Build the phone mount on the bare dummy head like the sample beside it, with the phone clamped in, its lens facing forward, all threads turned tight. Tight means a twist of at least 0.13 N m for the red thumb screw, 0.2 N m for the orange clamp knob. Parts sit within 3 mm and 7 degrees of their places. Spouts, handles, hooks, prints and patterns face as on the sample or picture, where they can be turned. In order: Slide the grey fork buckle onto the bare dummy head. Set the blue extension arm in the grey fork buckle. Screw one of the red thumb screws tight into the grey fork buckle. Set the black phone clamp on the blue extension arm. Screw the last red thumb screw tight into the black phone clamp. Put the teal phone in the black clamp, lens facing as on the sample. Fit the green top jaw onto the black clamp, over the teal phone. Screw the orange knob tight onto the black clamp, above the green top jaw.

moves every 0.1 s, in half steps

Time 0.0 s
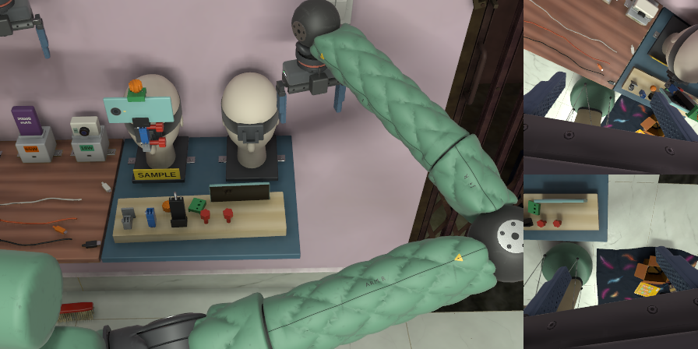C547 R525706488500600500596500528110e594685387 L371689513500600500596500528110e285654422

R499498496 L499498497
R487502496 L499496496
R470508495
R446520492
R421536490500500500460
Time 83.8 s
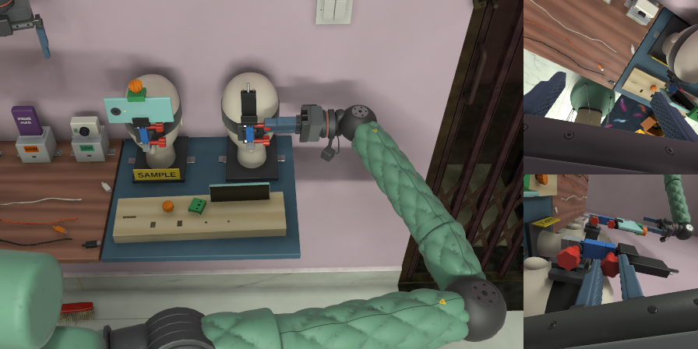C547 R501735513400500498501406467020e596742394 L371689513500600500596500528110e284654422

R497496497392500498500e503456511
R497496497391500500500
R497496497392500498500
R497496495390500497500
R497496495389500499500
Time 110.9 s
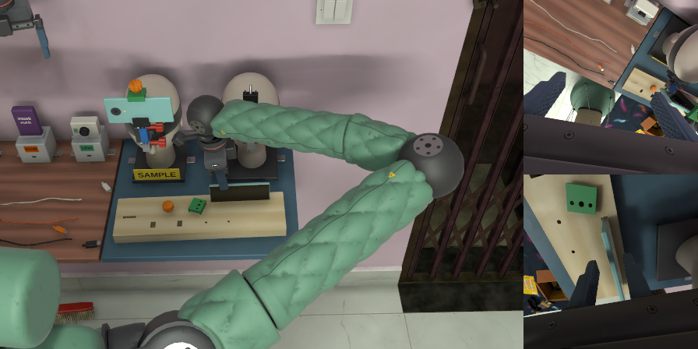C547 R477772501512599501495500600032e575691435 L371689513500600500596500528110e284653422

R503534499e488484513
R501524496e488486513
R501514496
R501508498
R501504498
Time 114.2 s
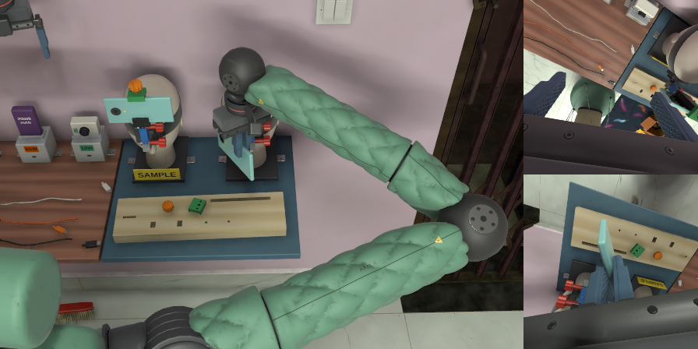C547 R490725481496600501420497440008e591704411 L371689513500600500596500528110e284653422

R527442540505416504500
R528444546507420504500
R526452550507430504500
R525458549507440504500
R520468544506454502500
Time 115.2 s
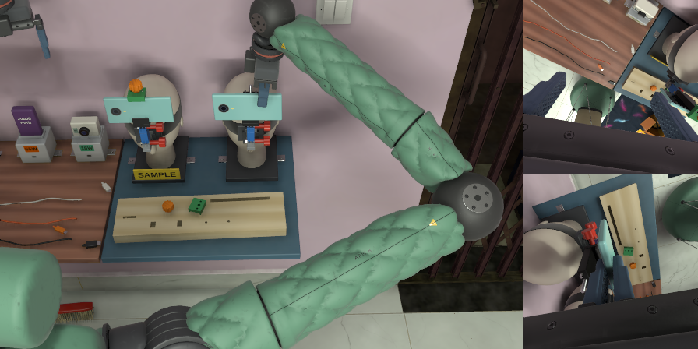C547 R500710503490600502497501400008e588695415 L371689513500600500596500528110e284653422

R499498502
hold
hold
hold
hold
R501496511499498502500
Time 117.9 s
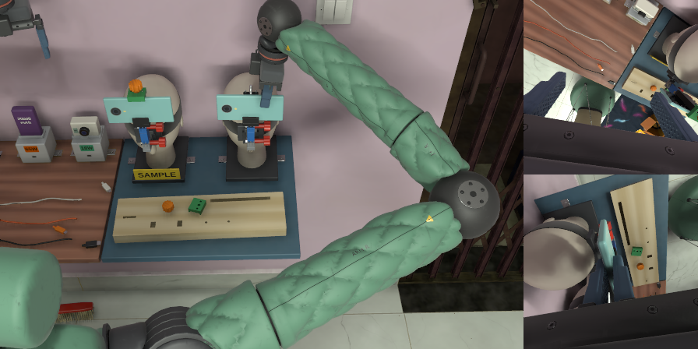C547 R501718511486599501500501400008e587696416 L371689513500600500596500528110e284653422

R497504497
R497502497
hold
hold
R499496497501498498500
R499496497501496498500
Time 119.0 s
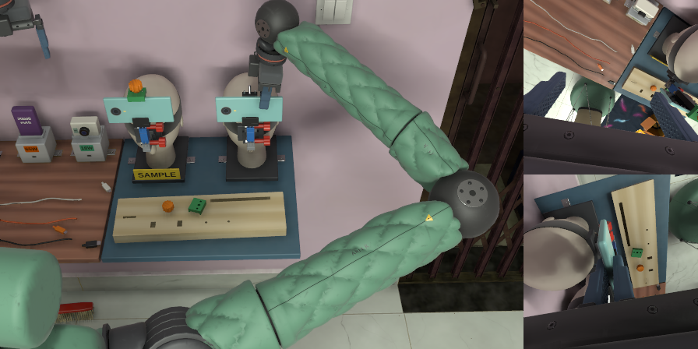C547 R501719511487599502502502400008e587696417 L371689513500600500596500528110e284653422

hold
R499498497500500500516
hold
hold
hold
hold
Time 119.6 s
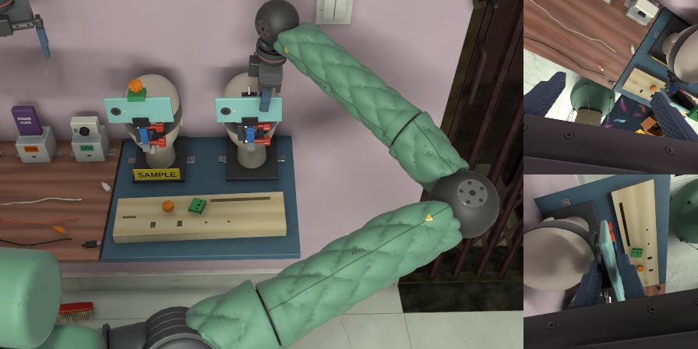C547 R501719511487599501502502400024e587696417 L371689513500600500596500528110e284653422

hold
hold
R499476496
R502456494
R502434492501502498500e487476515
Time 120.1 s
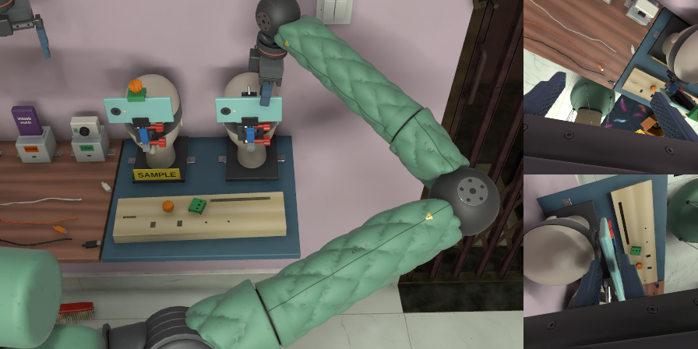C547 R501713511487599502501502400024e586694417 L371689513500600500596500528110e284653422

R502424486499506497500
R487434473498512499500
R471456460498518499500
R450484445496528499500
R430512434494540498531
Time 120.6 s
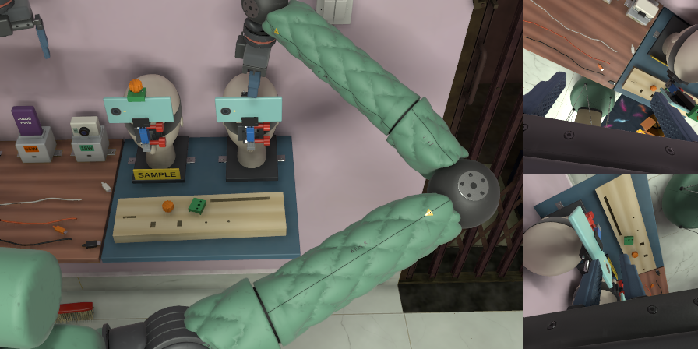C547 R494702501489599502483500402024e585689417 L371689513500600500596500528110e284653422

R419538435494550498500e490488512
R416554439493556496500e488490519
R421566444492560498500
R423572451494562498500
R428576457494564498500
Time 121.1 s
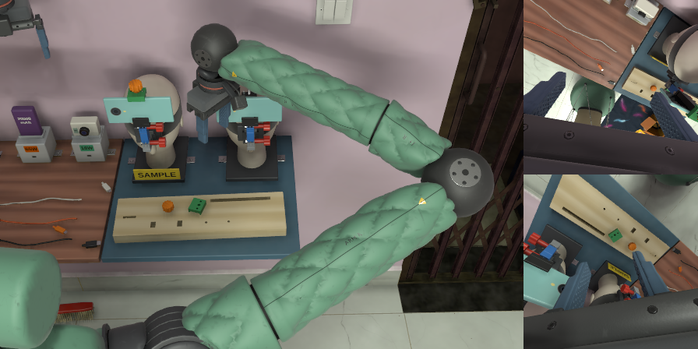C547 R472720486493600501433496426055e583686420 L371689513500600500596500528110e284653422

R432580462495566496500
R436586470495566496500e469474541
R440588477497566497500e465478546
R447598488497566497500e459476550
R457602497497562497500e456480553
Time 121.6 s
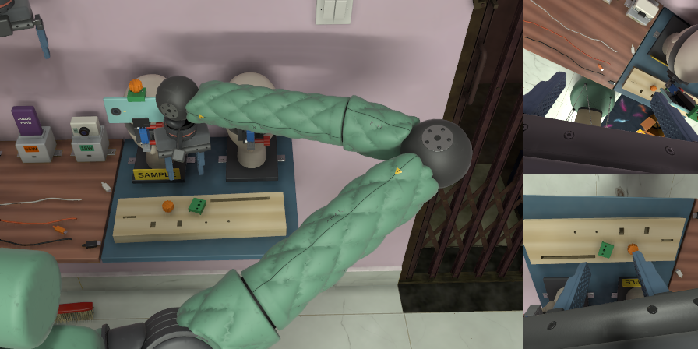C547 R456746481497600500402497479055e574678429 L371689513500600500596500528110e285653422

R470604510499560497500e458490554
R483604522499556497500e461500553
R500592534501546498500e469512545
R515574540501536498500
R523556541500528500500
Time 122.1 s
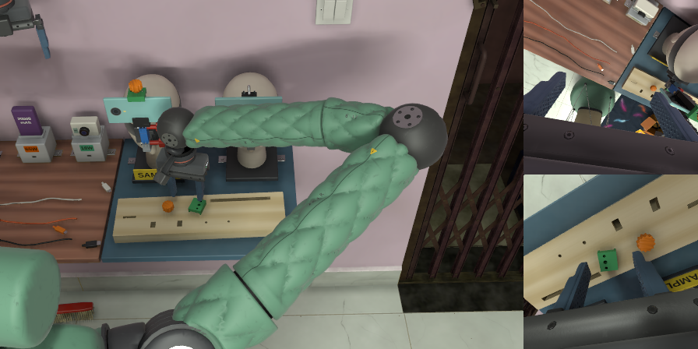C547 R456771489500600499403500523055e566679440 L371689513500600500596500528110e285653422

R522538532500518500500
R516524522503510499500
R510516509503504499500
R503510503500502500500
R500506500
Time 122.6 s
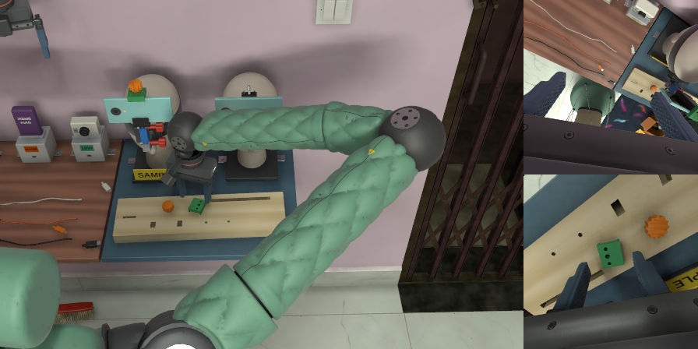C547 R459778494500600499405500530055e566681441 L371689513500600500596500528110e284653422

hold
hold
hold
R498514499
R500534500
R500536500
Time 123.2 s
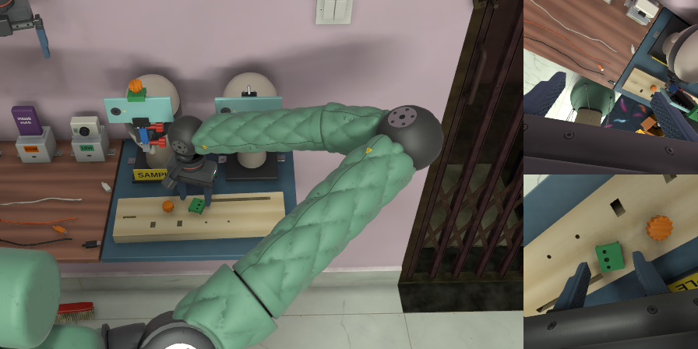C547 R459782494500600499405500530055e565682443 L371689513500600500596500528110e284653422

R499526497e490514518
R499516496
R499508496
R499502497
hold
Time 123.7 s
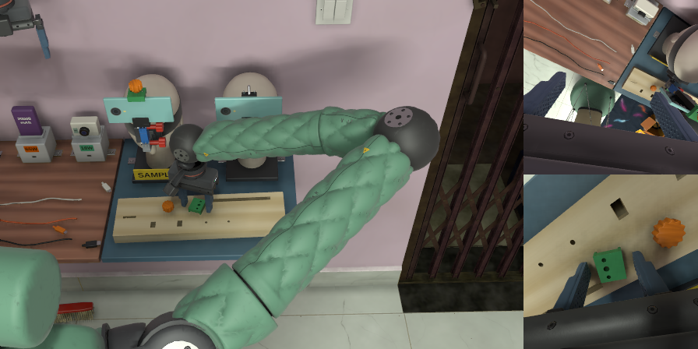C547 R459787494500600499405500530055e565684444 L371689513500600500596500528110e284653422

hold
R499496497501500498460
R499496497501500498460
R499496497502500501460
R501496498502500501460
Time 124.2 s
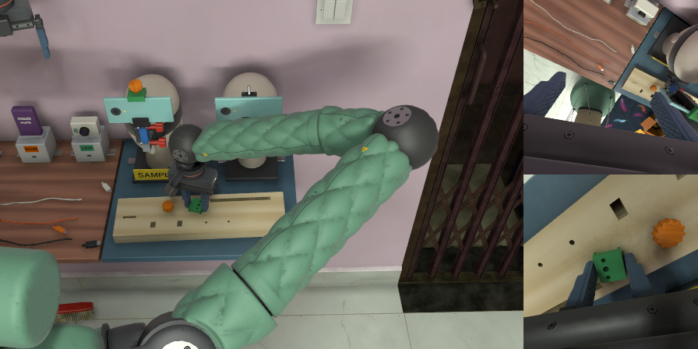C547 R459787494500600500405500530036e565683445 L371689513500600500596500528110e284653422

R501496498500500500490
R499496497500500500490
R499498497500500500490
hold
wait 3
R499484497
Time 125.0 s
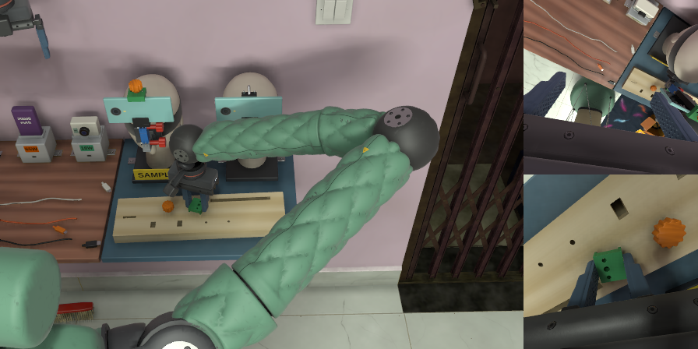C547 R459787494500600500405500530032e565683444 L371689513500600500596500528110e284653422

R502470492
R513462473500494500500
R527458452500486500500
R536442438500470500500e553532443
R542422431501454498500
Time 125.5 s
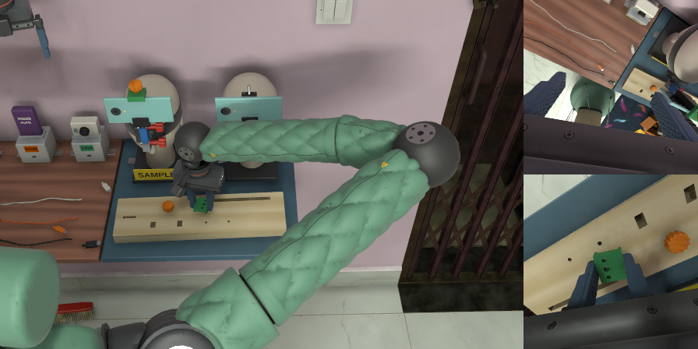C547 R463779487500600500403500523032e574687434 L371689513500600500596500528110e285653422

R540404445501442498500
R535396467500434500500
R531390489501428498500
R529390503501426498500e511504478
R529394515499426497500e505496489
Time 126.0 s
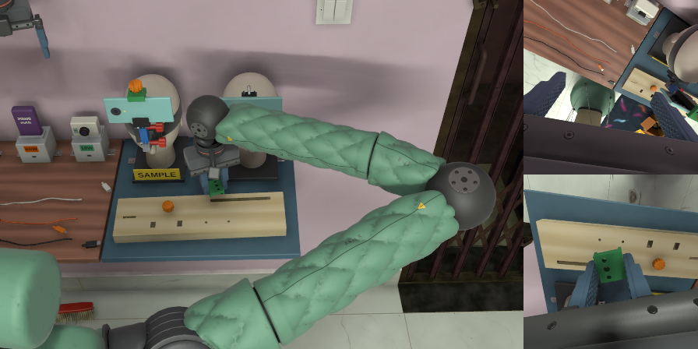C547 R474750478500600502410500457032e585693418 L371689513500600500596500528110e284653422

R530398524501426498500e500488494
R530400532501426498500e496480501
R531398537501426498500
R533402544501428498500
R535404549503432499500
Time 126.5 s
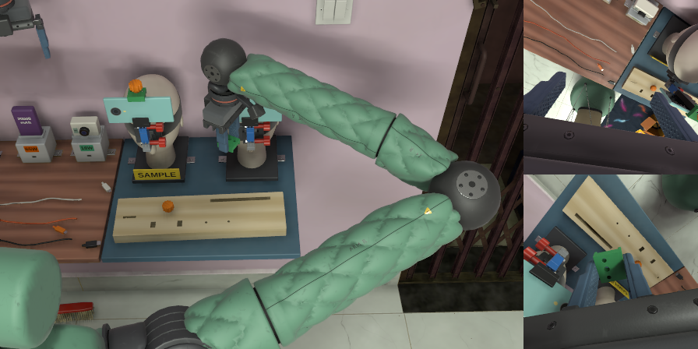C547 R482725487500600501452501412032e585689416 L371689513500600500596500528110e284653422

R534412546503442499500
R533422544503452499500
R527438540501464498500e485478516
R522450536501474498500
R516470528501486498500
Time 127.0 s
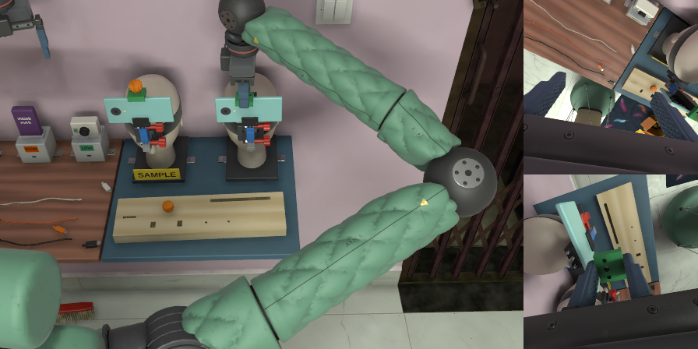C547 R491705499500600502497502400032e583683418 L371689513500600500596500528110e284654422

R511480520503494499500
R503492511
R498498506500498500500
R499500502
hold
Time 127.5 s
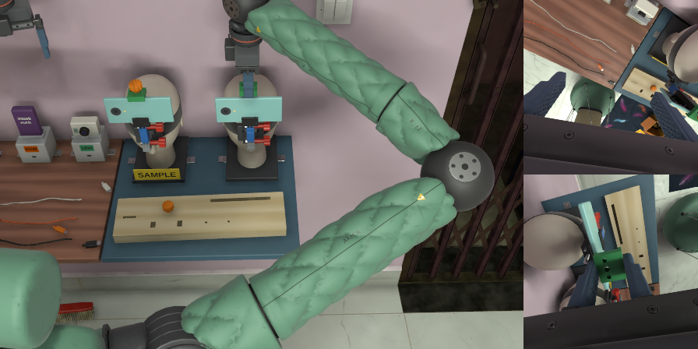C547 R493703504500600502502502400032e581681419 L371689513500600500596500528110e284653422

R499498497
hold
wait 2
R497498516
R498502533502500501500
R498506533
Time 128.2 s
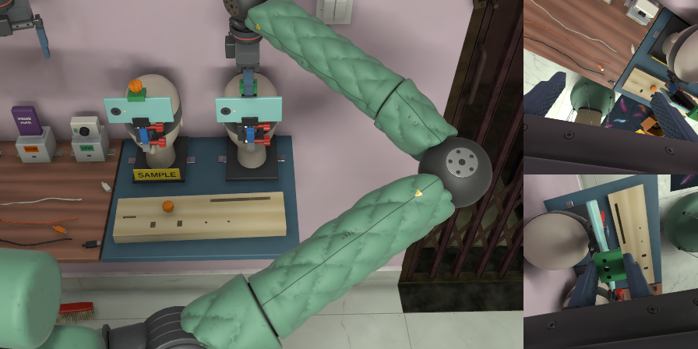C547 R493703507500600502502502400032e580680421 L371689513500600500596500528110e284653422

R499506523
R498504512
R497504503
hold
hold
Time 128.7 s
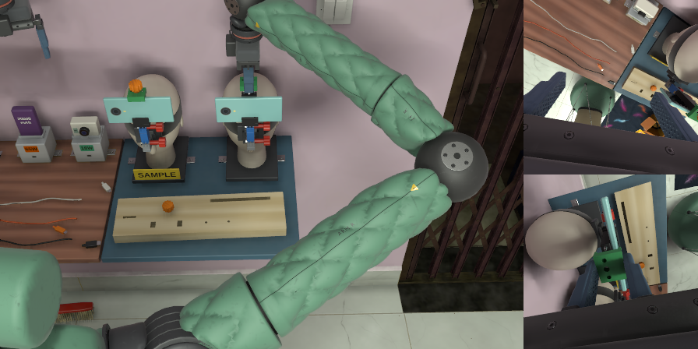C547 R493705512499600503502503400032e579679422 L371689513500600500596500528110e284653422

hold
hold
R499500496500498500500
R499504496
R499506497
R499506497
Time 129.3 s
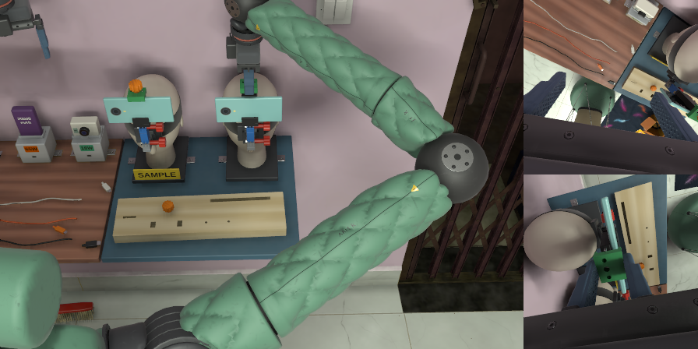C547 R493707512499600503503503400032e579679422 L371689513500600500596500528110e284653422

R499506497
R499506497
R499506497
R497506497
R497506497
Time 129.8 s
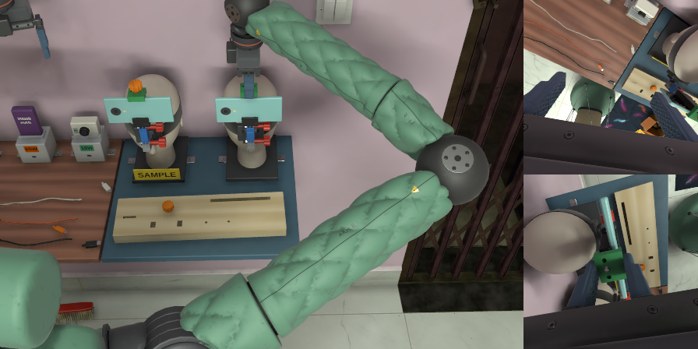C547 R493710512499600503503503400032e580680422 L371689513500600500596500528110e284653422

R499506497
R499506497
R499508497
R499508497e496508511
R499504496
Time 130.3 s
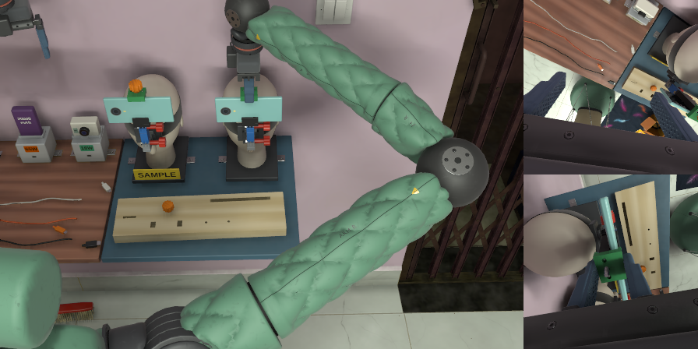C547 R493713513499600503503503400032e580682422 L371689513500600500596500528110e284653422

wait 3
R499498497
hold
R499500497
R497500497
hold
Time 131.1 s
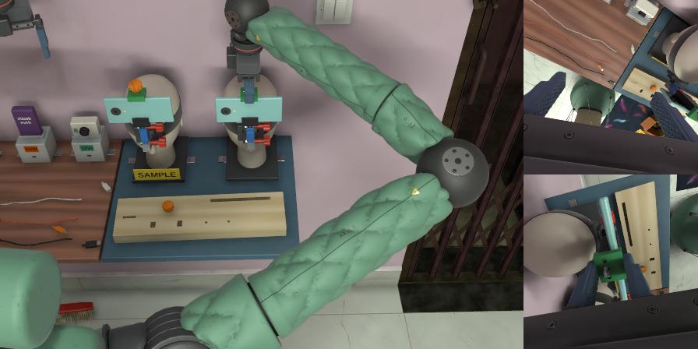C547 R493713512500600503503503400032e580682422 L371689513500600500596500528110e284653422

hold
hold
R499496497500500500500
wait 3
R499496496500500500517
hold
hold
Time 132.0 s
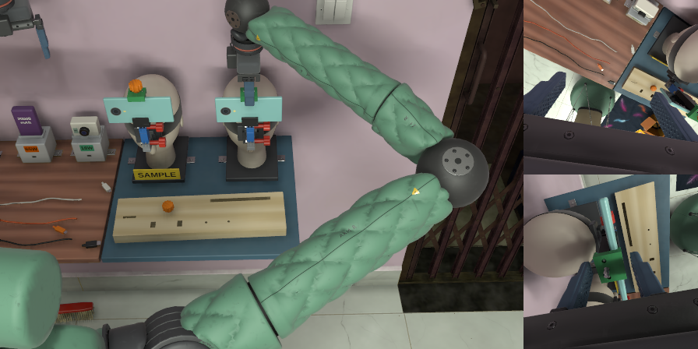C547 R493713512500600503503503400049e580682422 L371689513500600500596500528110e284653422

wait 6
R497496497
hold
hold
R499478496
R498460493500498500500
R490448484500492500500
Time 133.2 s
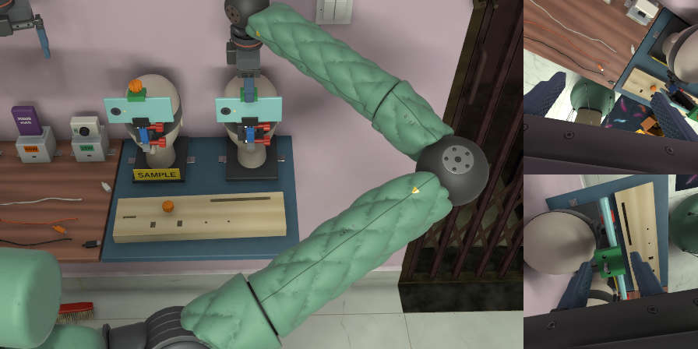C547 R493709512499600503504503400049e580681422 L371689513500600500596500528110e284653422

R484450472500484500500
R469472457501476498500
R454500444501468498500
R440528436501456498500e496508511
R434550436498446499500e495512517
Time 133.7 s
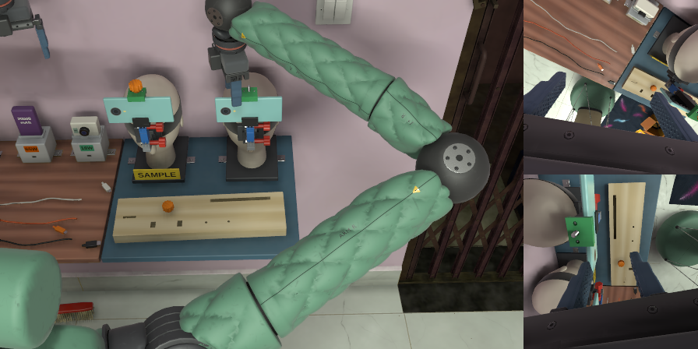C547 R483706500500600504530503405049e579679421 L371689513500600500596500528110e284653422

R432566443498438499500e489508524
R431572453498436499500e485502529
R432578462498434499500e479500535
R434582469498432499500e476498539
R436582476498432499500e469498545
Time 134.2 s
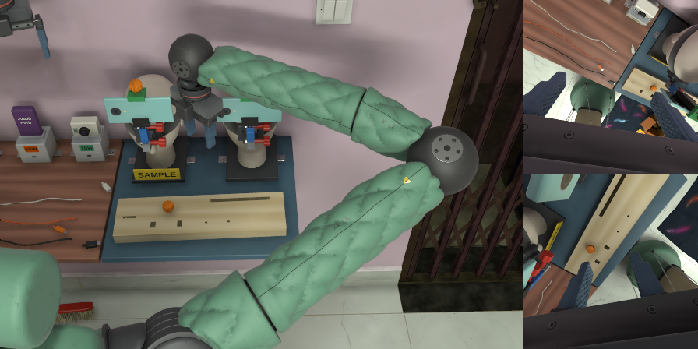C547 R465727489500600502580501439049e576680428 L371689513500600500596500528110e284653422

R436584482498432499500e465498552
R438588491500434500500e460498557
R440590498500436500500e454500561
R443594503500438500500e451504564
R449592509499446502500e444492560
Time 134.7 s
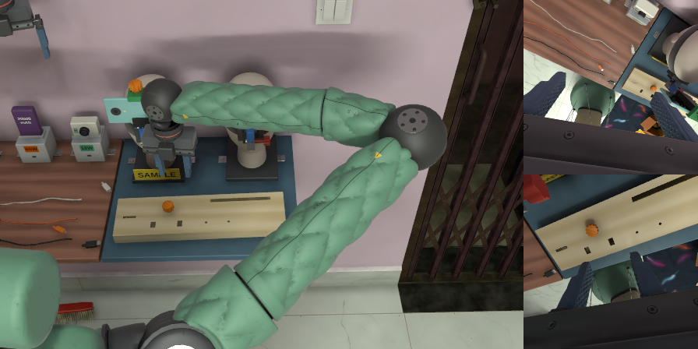C547 R450749487500600501600500492049e565679442 L371689513500600500596500528110e285653422

R458586514499456502500e442482553
R467574517500466500500e443480547
R479560514500478500500e453482538
R487548509500488500500e463490531
R494536505
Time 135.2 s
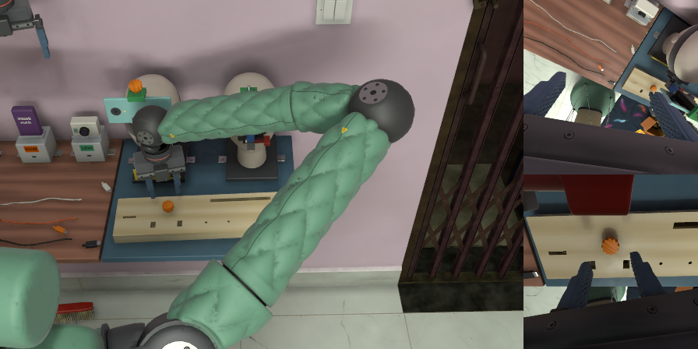C547 R441771491500600499597500525049e553674452 L371689513500600500596500528110e285653422

R497522501502498501500
R499512497e486500512
R499506496e484490510
R499500497e485492508
hold
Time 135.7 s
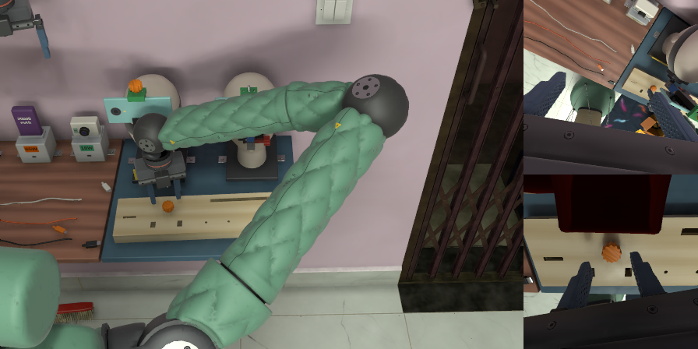C547 R441777492500600500596500527049e551672453 L371689513500600500596500528110e285653422

hold
hold
hold
hold
R499506497500492500500
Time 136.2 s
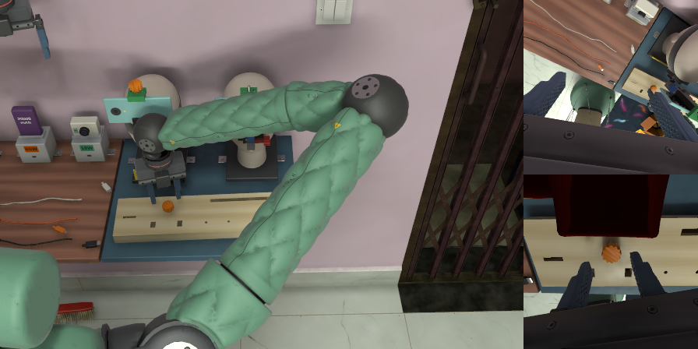C547 R441777492500600500596500527049e551672453 L371689513500600500596500528110e285653422

R500516500500484500500
R500526500500488500500
R501530498500494500500e477500520
R499526497e474488517
R499516497e472486515
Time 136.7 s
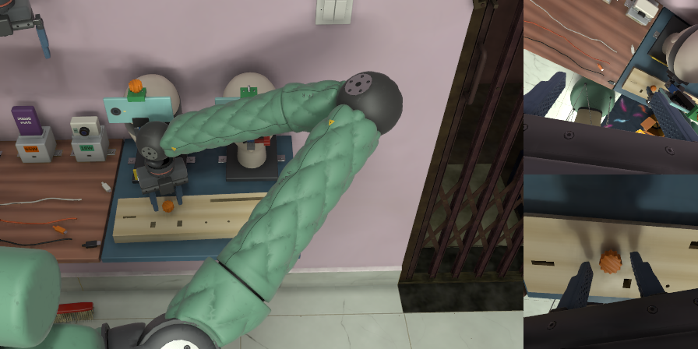C547 R441784492500600500594501535049e548672455 L371689513500600500596500528110e285653422

R499508496
R499502497
R501502498
hold
hold
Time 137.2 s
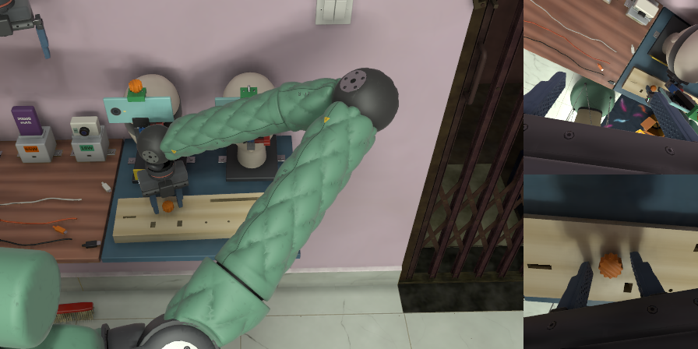C547 R441786492500600500594501535049e547671456 L371689513500600500596500528110e285653422

R499496497500500500460
R499496497500500500460
R499496497500500500460
R499496497500500500465
hold
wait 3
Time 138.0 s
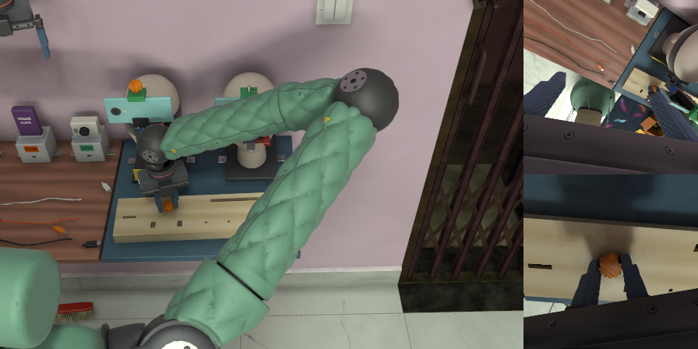C547 R441786492499600500594501535027e547671456 L371689513500600500596500528110e285653422

R501478496
R506452495
R519422493
R535398490
R547386489501498498500e556494442
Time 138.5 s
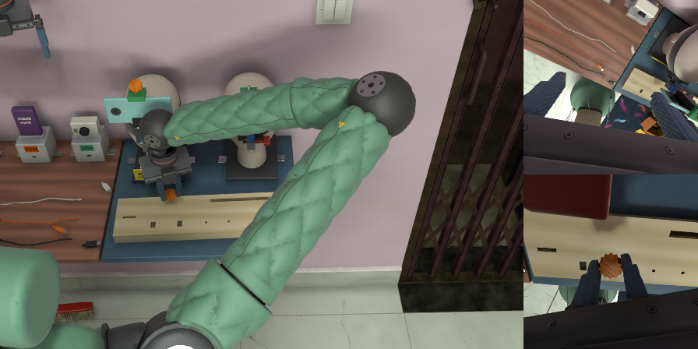C547 R445771491499600500594501535027e554667447 L371689513500600500596500528110e285653422

R555380492501496498500e556502440
R556380496501496498500e554504441
R556382501501496498500
R558380508501494498500
R559380512503494499500
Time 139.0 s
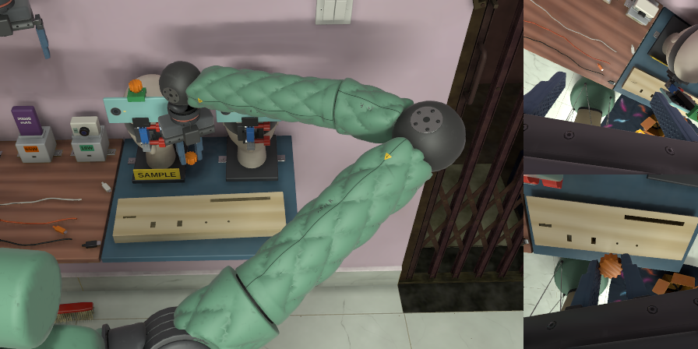C547 R459742491499600501592500538027e571669429 L371689513500600500596500528110e284653422

R559384518503494499500
R561382525501494498500e516500476
R561390532501494498500e506498487
R563396540501494498500e500492492
R562404549
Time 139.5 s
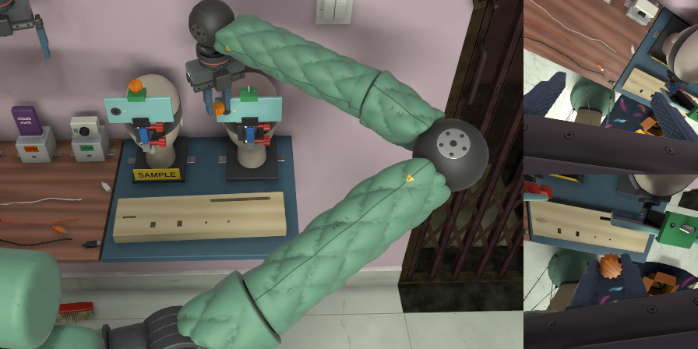C547 R478709500499600502590500545027e576670420 L371689513500600500596500528110e285654422

R561416554503498499500
R554440550
R545462543
R530486530501500498500
R517502518
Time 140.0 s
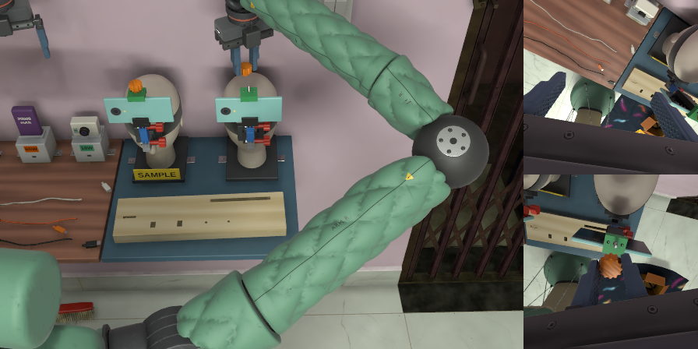C547 R492695512500600502589499545027e575667419 L371689513500600500596500528110e284654422

R506510506
R498508499
R497502497
hold
hold
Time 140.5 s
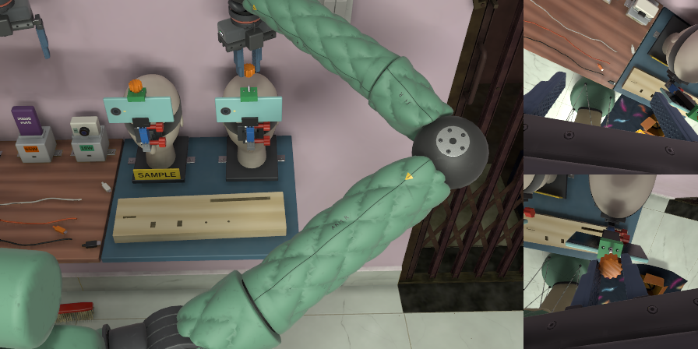C547 R493697514500600503589499545027e576668419 L371689513500600500596500528110e284654422

R497506495
R497516495
R499518497
R499512497
R499506497
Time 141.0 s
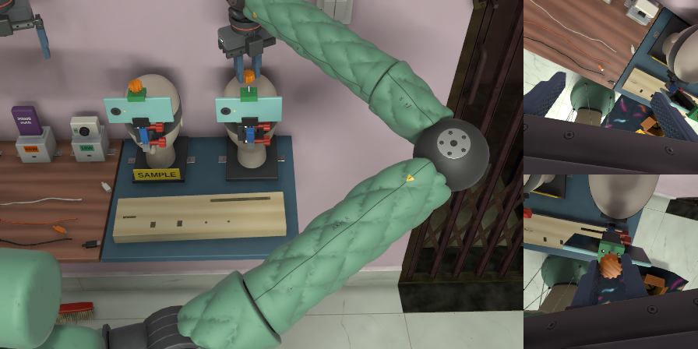C547 R493701514500600503589499545027e576669420 L371689513500600500596500528110e284654422

R499502496
hold
R499498497
hold
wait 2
R497498495501500498500
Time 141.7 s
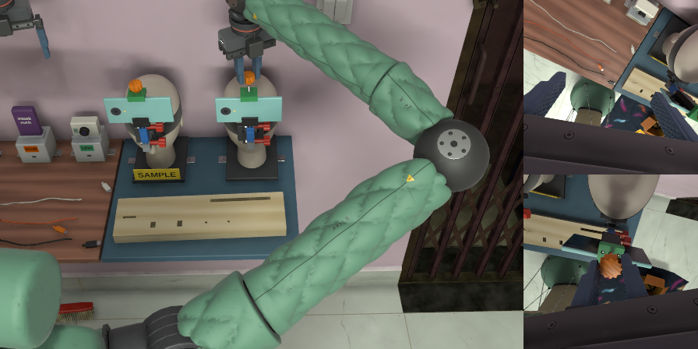C547 R493702514500600503589499545027e576670420 L371689513500600500596500528110e284654422

R497500495
R499504497
R499506497
R499506497
R499506497
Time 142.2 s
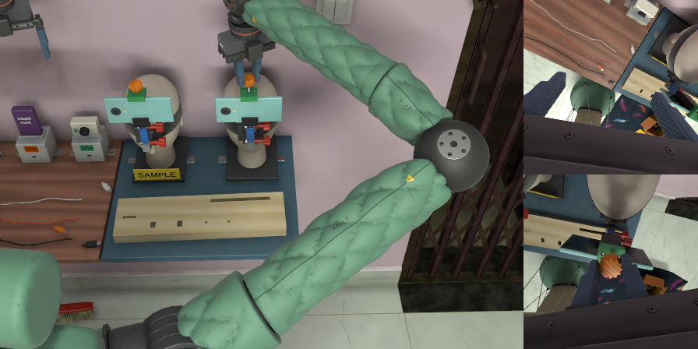C547 R493704514501600503589498545027e577670420 L371689513500600500596500528110e284654422

R499506497
R499506497
R499506497e496506513
R497506495
hold
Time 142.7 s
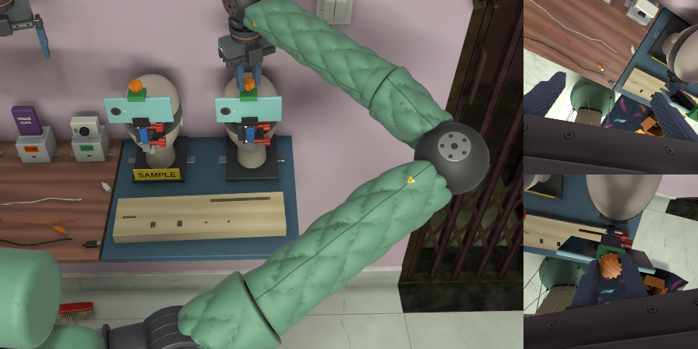C547 R493707514501600503589498545027e577672420 L371689513500600500596500528110e284653422

R499498497
hold
hold
R499500497
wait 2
R499500497500526500500
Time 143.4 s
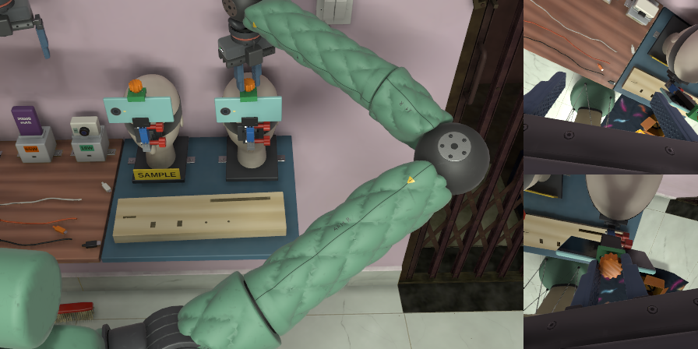C547 R493707514501600503589498545027e577672420 L371689513500600500596500528110e284653422

R499500497499558502500
R499500497501582503500
R499500497501600503500e491484503
R499500497501608503500
R499500497501612503500
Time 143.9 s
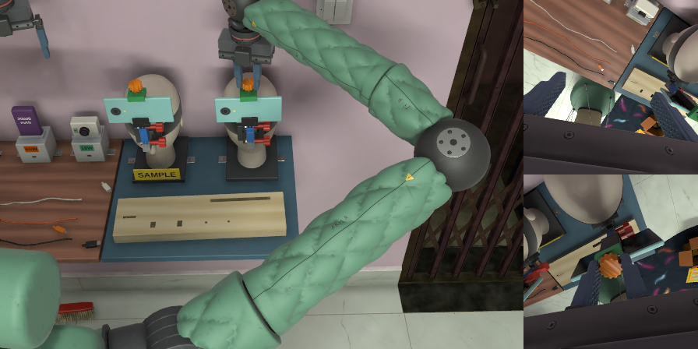C547 R493707514501600503595500470027e576668419 L371689513500600500596500528110e284653422

R499500496501612503500e489478501
R499500496501612503500
R499500497501612504500
R499500497499610504500
R499500496499610502500e483470501
